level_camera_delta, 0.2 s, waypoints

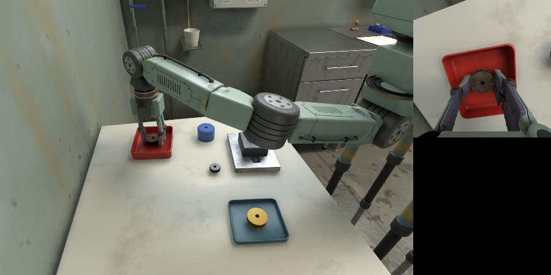R -168 452 605, 0 100 0, 99 0 -11, 44. Base. Camera 1340, 1 60 80, 100 -1 0

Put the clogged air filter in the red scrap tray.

R500505500500500500497 B500500500
